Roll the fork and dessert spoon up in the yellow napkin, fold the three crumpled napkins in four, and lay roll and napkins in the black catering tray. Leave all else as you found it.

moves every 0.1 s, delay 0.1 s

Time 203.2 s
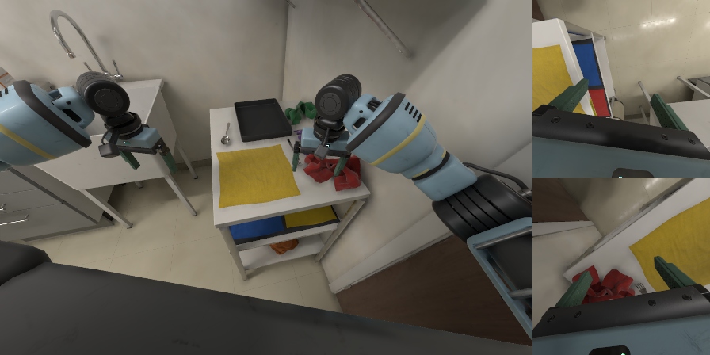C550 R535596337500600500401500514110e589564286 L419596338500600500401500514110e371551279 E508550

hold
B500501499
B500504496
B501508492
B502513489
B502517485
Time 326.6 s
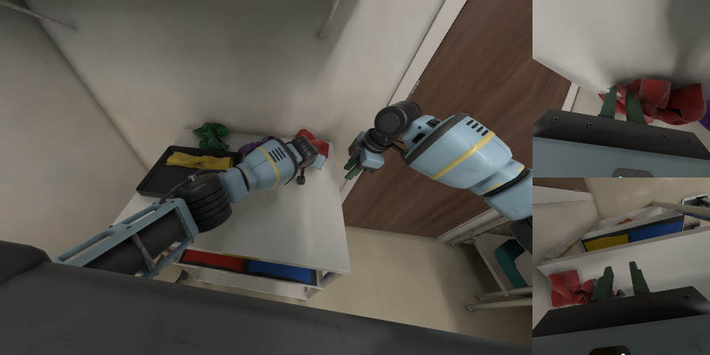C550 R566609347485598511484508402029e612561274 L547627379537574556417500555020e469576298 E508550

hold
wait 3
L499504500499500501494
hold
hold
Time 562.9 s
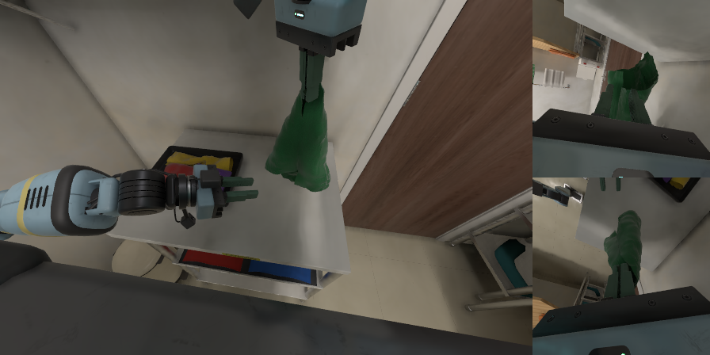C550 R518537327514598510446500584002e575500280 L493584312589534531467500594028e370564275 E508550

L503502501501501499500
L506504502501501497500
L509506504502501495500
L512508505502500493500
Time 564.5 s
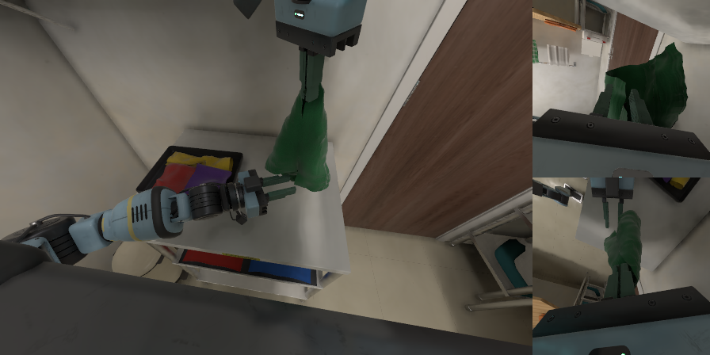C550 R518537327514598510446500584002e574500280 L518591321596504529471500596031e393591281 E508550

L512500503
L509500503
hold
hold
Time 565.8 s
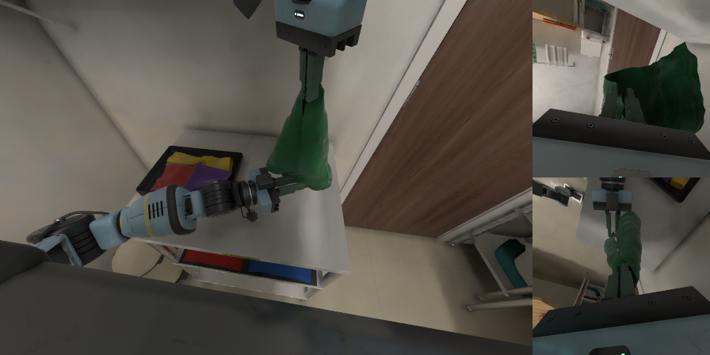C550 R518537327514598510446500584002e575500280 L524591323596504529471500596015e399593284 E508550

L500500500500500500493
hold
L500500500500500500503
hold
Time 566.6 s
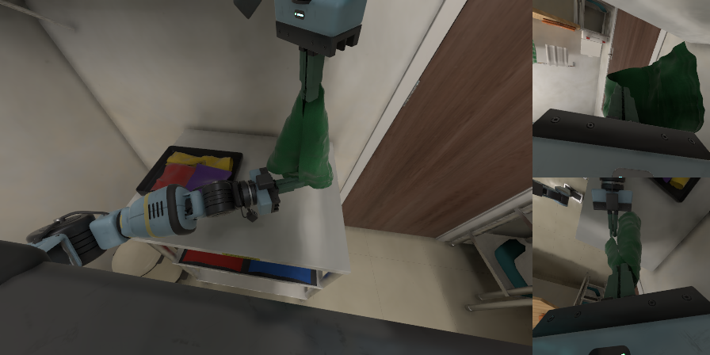C550 R518537327514598510446500584002e575500280 L524591323596504529471500596002e399593284 E508550

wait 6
R501500499499501501500 L499499499
R501501497499502503500 L497499499500500502500
R502501494498503506500 L495499499500501503500
R504501492498504508500 L493499499499502504500
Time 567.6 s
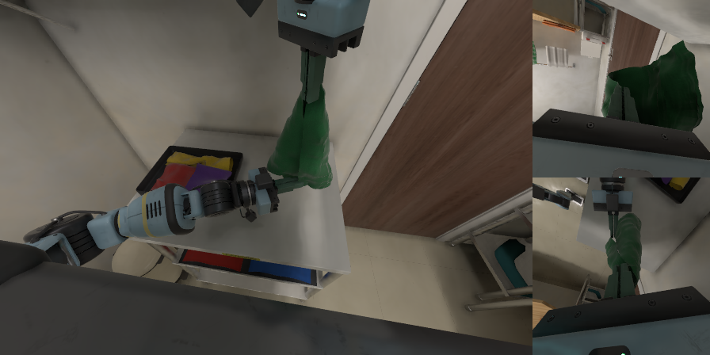C550 R519537326511599508447499585002e576500280 L523591323596506529471499596002e398592284 E508550

R504501492497505509500 L492499498498502505500
R505502491497506510500 L491498498499502506500
R505502490497506511500e524505495 L490497498499503506500
R505502490497506511500e523505494 L491497498499503506500
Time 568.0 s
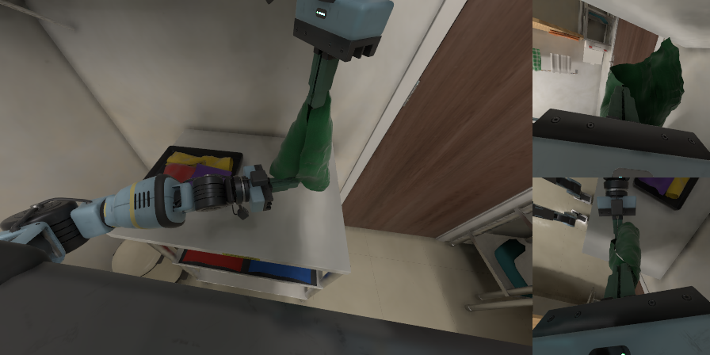C550 R521538322498600504455495589002e584502279 L520590322596514526474499597002e394584287 E508550

R505502491497506511500 L491496497499503506500e491469511
R505503491497506511500 L491496497498502506500e491468509
R504502491497506511500 L491495498499502506500e493468508
R504503492496506510500 L492497497499503506500e494470507
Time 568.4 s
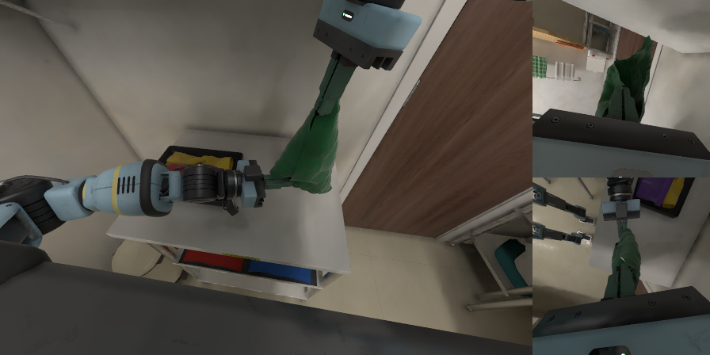C550 R523538318481598501464492593002e595505277 L516588321595523522477499597002e389571291 E508550

R505503492496506510500 L492496497499503506500
R505503492497507511500 L492495497499502506500
R505503492497507511500 L493495497499502506500
R506502492497506511500 L493494497498503506500
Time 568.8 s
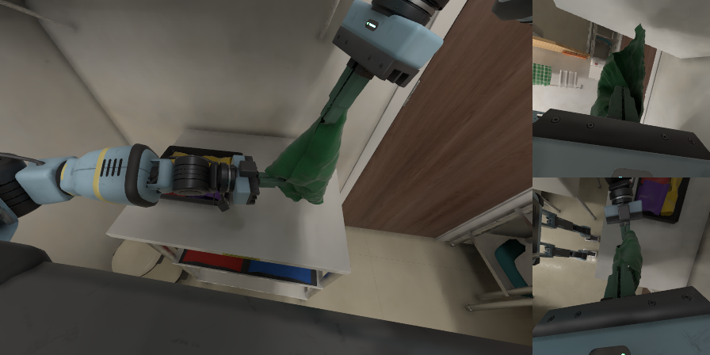C550 R525540314466594499474492596002e604510274 L512587319593531519481498598002e387559293 E508550

R505502493497506511500 L493494497498503506500
R505503493497506510500 L493495496499502506500
R505503494498506510500 L494495495499503507500
R505503494497506511500 L494494496499503507500
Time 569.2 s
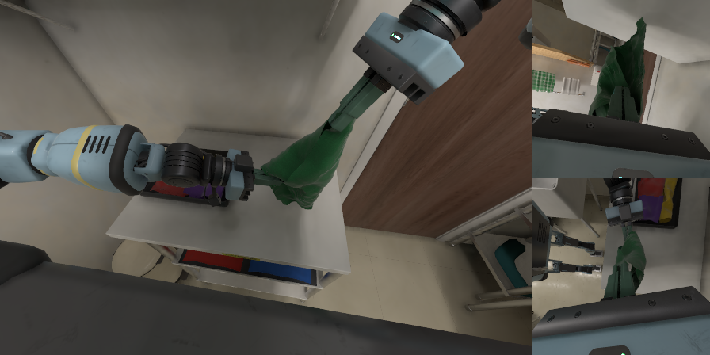C550 R527541311451587498484493599002e613516270 L509584318591540514485499599002e386544295 E508550

R506503494497506511500 L496493495499503506500e510453501
R506503494497506511500 L496494496499502506500
R506502494498505511500 L494494498500501508500
R506503495499504511500 L494495497500502510500
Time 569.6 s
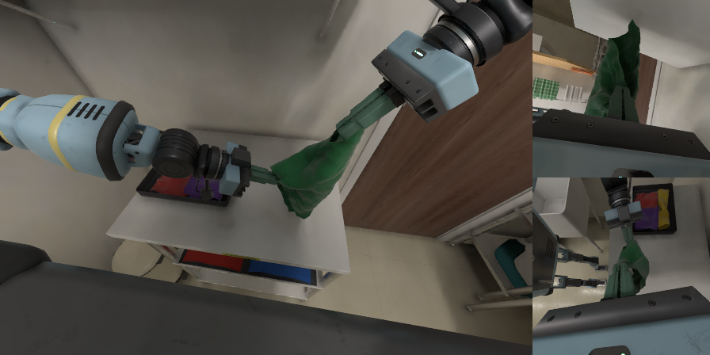C550 R530542309437578500494495600002e622523264 L506582317587549511488499599002e390525295 E508550

R506503495500503511500 L495494496501503511500
R505504495500502511500 L495493496502502511500
R506504495500502511500 L495492496503502512500
R507504495500503511500 L495493496502502512500
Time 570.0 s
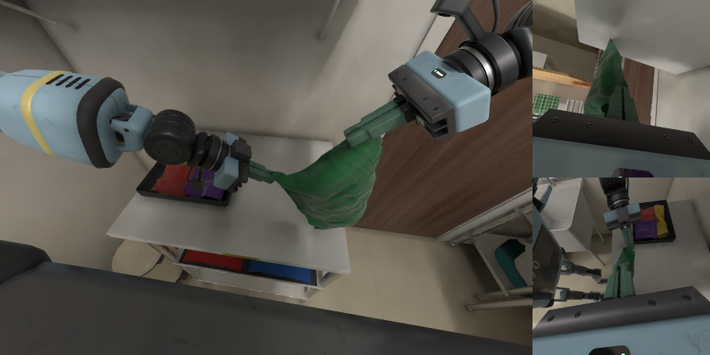C550 R532544307425566502499495600002e629530257 L504579315578562510492495600002e391518294 E508550

R506504495500503511500 L495492496502502512500
R506505496500502511500 L494492496502502512500
R507505496500502511500 L494491496502502512500
R507505496500502511500 L495491496503502512500
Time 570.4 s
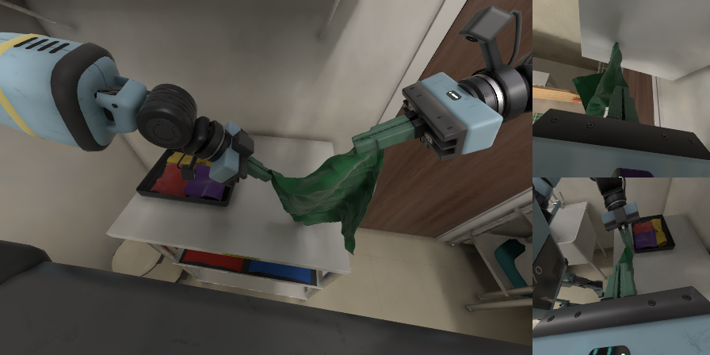C550 R535546305415553505503495600002e635537250 L501576313565575510496491599002e393511292 E508550

R507505496500502512500 L495490496503502513500e509490500
R507506496500502512500 L495490496502502513500
R507506496500503511500 L495490496502502512500
R507506496500503511500 L495489496502503512500e511488499
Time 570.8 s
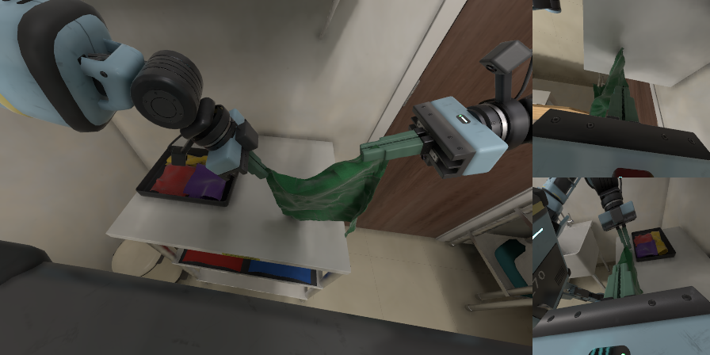C550 R538548303407537508507497600002e639544242 L499571311550586511501487599002e397505292 E508550

R507507496500502511500 L495489496502502512500e511493502
R507507497500502511500 L495489496502502512500e512492501
R508507497500502511500 L495488496503502512500e513491501
R508507497500502511500 L496488495502502512500e514494503
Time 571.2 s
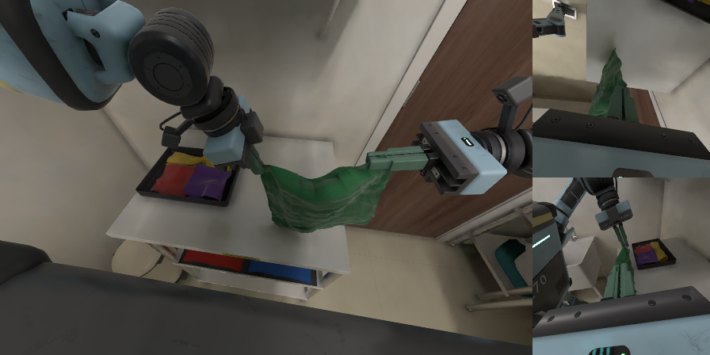C550 R541550301403523511511498599002e641549234 L497567310537592512507484599002e402501292 E508550

R507505497501502510500e502514487 L497488496502502511500e514492502
R506506498500502508500e501515489 L497491497502502510500e512495502
R504505499500501506500 L498492498502501507500e509499503
R503503499500501505500 L499495498501501505500e506500503
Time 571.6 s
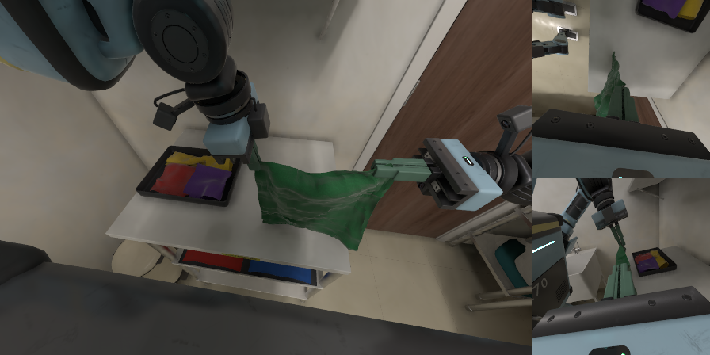C550 R544553300401507514514500599002e642555228 L495561308520597515513482598002e408498292 E508550

L499498499e503501502
hold
hold
hold
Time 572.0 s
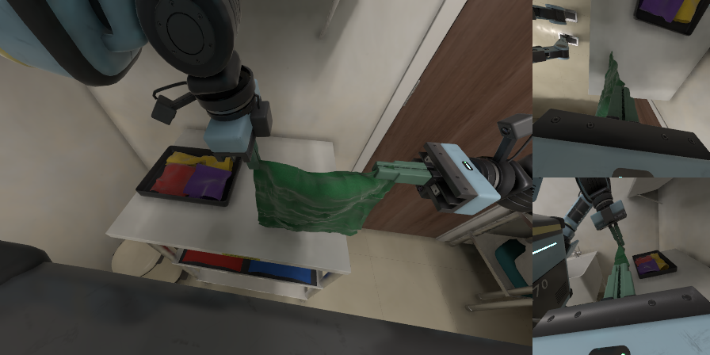C550 R545554300401503515515500599002e642556227 L495560308517597515514482597002e409498293 E508550

hold
L500500500
hold
hold
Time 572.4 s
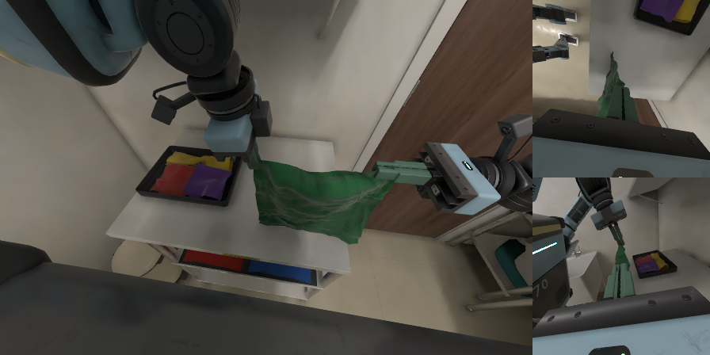C550 R545554300401504515515500599002e642556227 L495560308517597515514482597002e409498293 E508550

hold
hold
hold
hold
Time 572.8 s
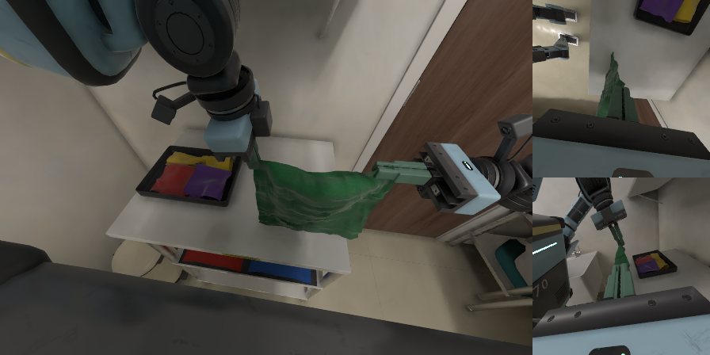C550 R545554300401504515515500599002e642556227 L495560308517597515514482597002e409498293 E508550

hold
hold
hold
hold
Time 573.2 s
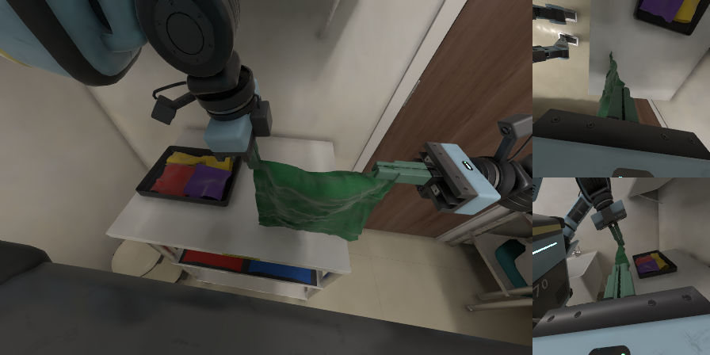C550 R545554300401504515515500599002e642556227 L495560308517597515514482597002e409498293 E508550

hold
hold
hold
hold
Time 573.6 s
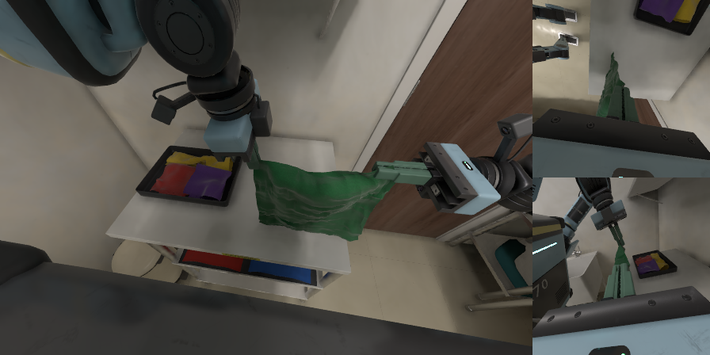C550 R545554300401504515515500599002e642556227 L495560308517597515514482597002e409498293 E508550

hold
hold
hold
R499504500 L498502500
R497508501e498509501 L497506501
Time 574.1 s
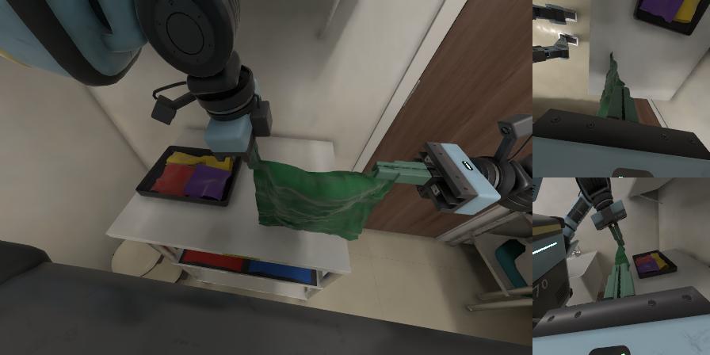C550 R545554300401504515515500599002e642556227 L495560308517597515514482597002e409498293 E508550

R495513501500500499500e497514502 L495510502499500501500
R495518502e496515503 L493512502
R495521502e496516502 L492515503499500501500
R495521503500501499500e495517502 L494516504
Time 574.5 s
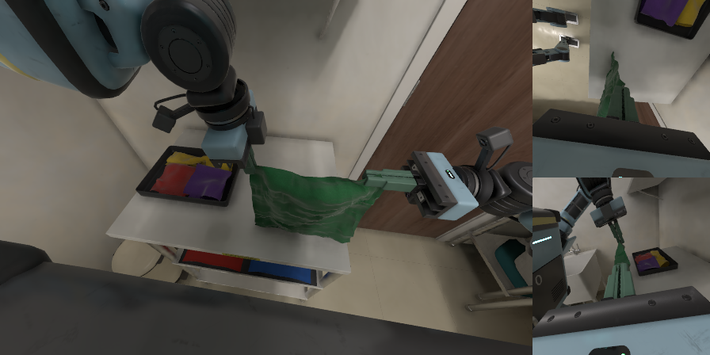C550 R543560301401504515515500599002e641561228 L492565308516598514514483598002e408500294 E508550

R497522504e495517501 L497518504499500501500
R500520506500501499500e495517500 L499517506
R502519510e493518503 L501517510
R502518514500501500500e491519506 L502518515
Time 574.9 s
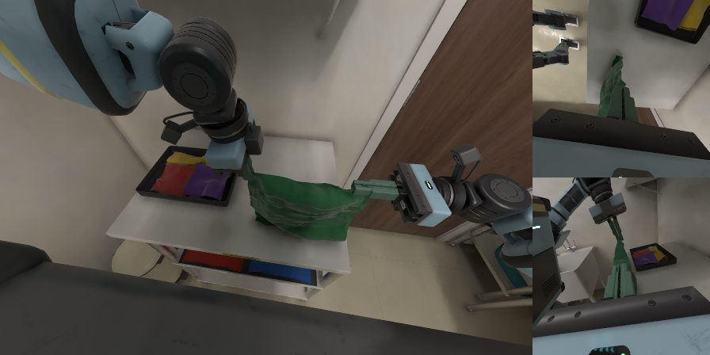C550 R542569303401505516516500599002e639569228 L491573311515598513514485598002e407504296 E508550

R502517518500502500500e490519508 L503517519499500500500
R503516520e491516510 L503517520
R504515520500502500500 L503517520
R503516519500502500500 L503516519
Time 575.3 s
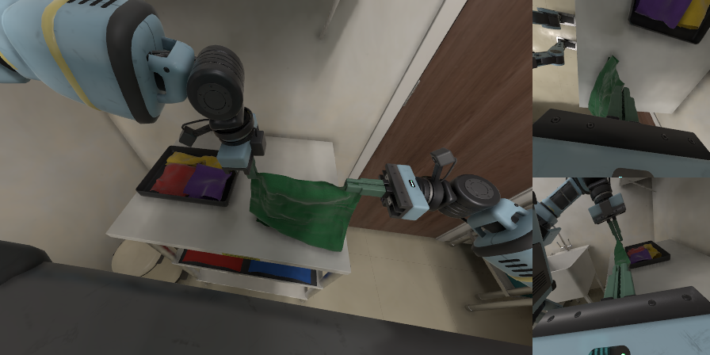C550 R543577311402505518518500598002e634577232 L492580319514598512514486598002e410508299 E508550

R503516519500502499500 L503516518500500500500
R503516518500503499500 L502516518
R503517517500503500500 L502516518
R503517517500503500500 L503516517499501500500e509509506
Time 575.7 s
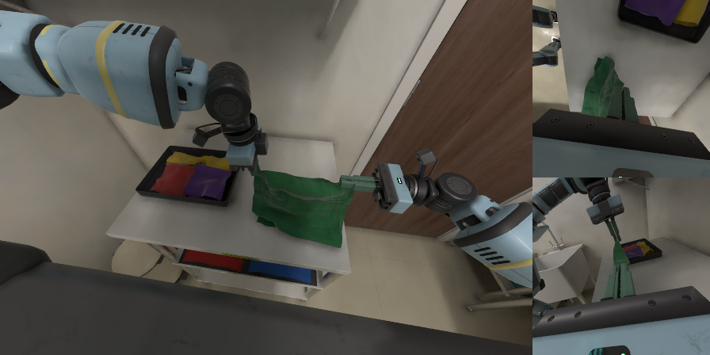C550 R545584319402506521521500598002e631581236 L493587327514598511514486598002e413514303 E508550

R503516518500503500500 L503516518
R503515518500503500500 L503515518
R503515519 L502514519
R503514520500503500500 L503513519
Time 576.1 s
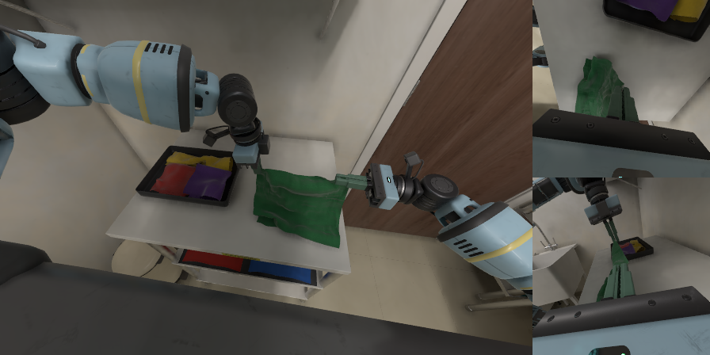C550 R546591327403505525525500597002e627585240 L495594335514598510515488598002e416518305 E508550

R503513520500503500500 L503513520
R504512520500503500500 L503512521501500500500
R504510522500504499500 L504511522502500500500
R504510523500504499500 L504509522503500500500e510506503
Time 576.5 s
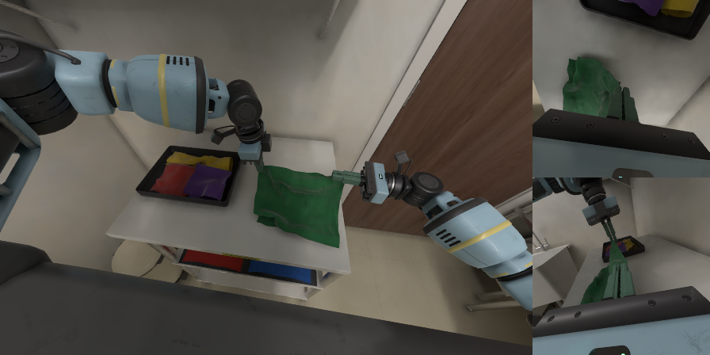C550 R547597336404505528528500596002e622588245 L496600344514598511515487598002e420524308 E508550

R504509522500504500500 L503508522e511506503
R504508522500504500500 L503508523502499500500e511507503
R504507523500503500500 L503508523503499499500
R504507524500503500500 L504506523504500499500
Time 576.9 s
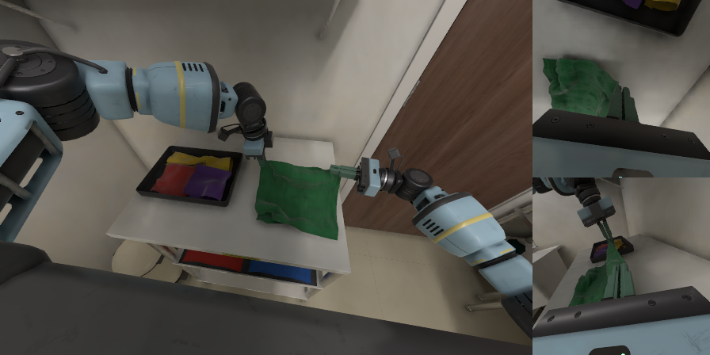C550 R549600345406506533533500594002e617590250 L498604354514598514514484598002e425527309 E508550

R504505525500504500500 L504505524504500499500
R504506523500504500500 L504506523503500500500
R504504522500504500500 L503504521503500500500
R503503519500503499500e490494514 L503503518503500500500
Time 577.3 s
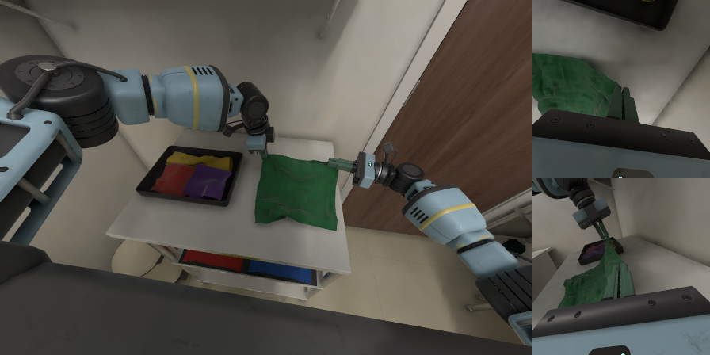C550 R550602355407505537537500593002e611590258 L499606363515597518513480597002e429532311 E508550

R502502514500502499500e493494512 L502502515503500499500
R502501510500502500500 L502501510
R501502505 L500501505501500500500
hold
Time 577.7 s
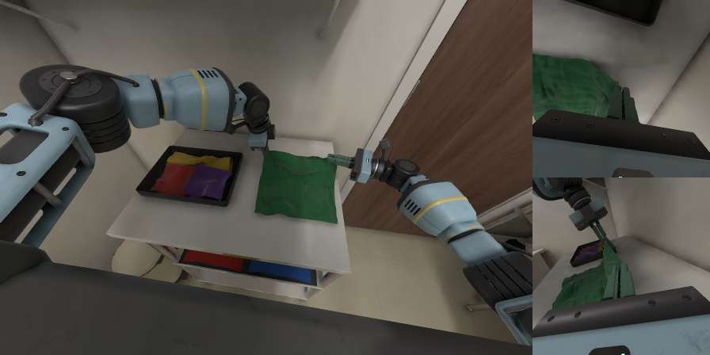C550 R551604361409506540540500591002e607589263 L500607369516596521513476596002e433535311 E508550

hold
hold
hold
R500500497502499499500 L500500497501500500500
R500500493503499499500 L500500493502500500500
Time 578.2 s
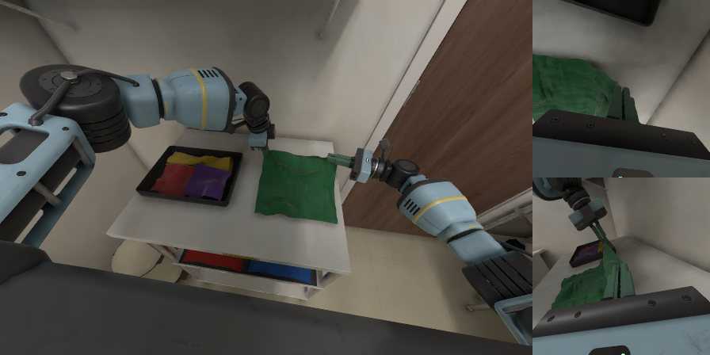C550 R551604361409506540540500591002e607589263 L500607370516596522513476596002e433535311 E508550

R499501488505498499500 L498500489503500500500e492491499
R499501485506497498500 L498500485503500500500e490489498
R499501482508497497500 L498501482504500500500e490489498
R499502480509496497500 L497501481505500500500
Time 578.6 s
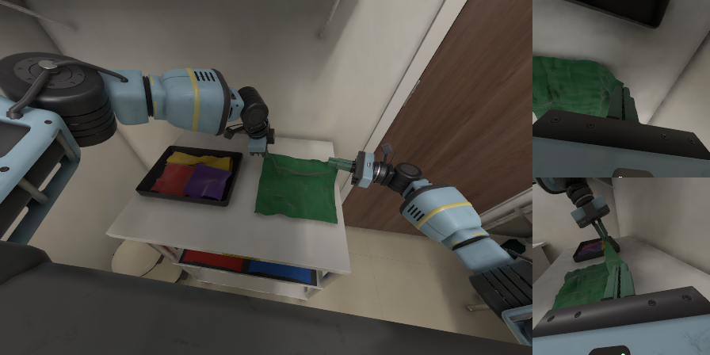C550 R551604356407505538537491592002e609590259 L499607364516595527513471595002e429531311 E508550

R499504478509496496500 L497502480505500500500
R498502479509496496500 L497502480505499500500
R499503479510496497500 L497503480505499500500
R498505479511495497500 L497504481505500499500
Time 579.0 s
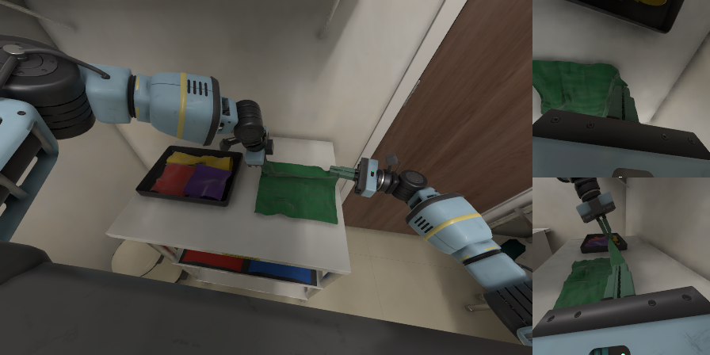C550 R550605347406505533531476592002e613592253 L498608355516593534512464592002e425527309 E508550

R499505480512495496500 L497505481505500499500e495495498
R498505480513495496500 L497506481505500499500e495495498
R498507479513495496500 L497506481504500499500
R499508480513496496500 L497509480504500500500
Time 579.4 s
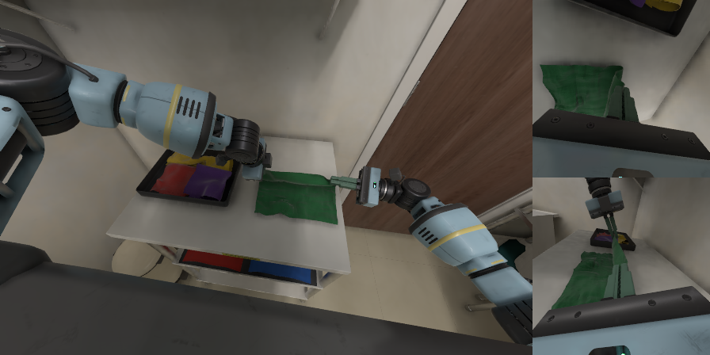C550 R550608338404505528523458588002e615595247 L497610347517590541511457589002e422524308 E508550

R499506481514496496500e504502489 L497507481505500500500
R498508481513495496500e504502490 L497509481505499499500
R498509481513495497500e502504490 L497510482504499499500
R499510481513495497500 L497510482503500500500
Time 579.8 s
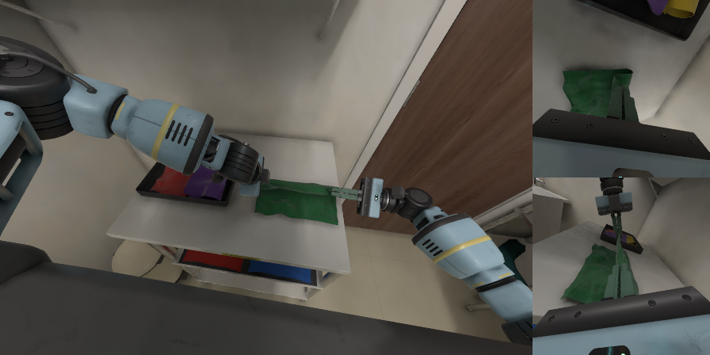C550 R549611329403505522515440578002e617597242 L495614338518586547510451586002e420526308 E508550

R499508482514495497500 L498509483504500500500
R498509482514495497500 L498511482504500500500
R498511483513496498500 L498512483503500499500
R499511484512496498500 L498512485503500499500
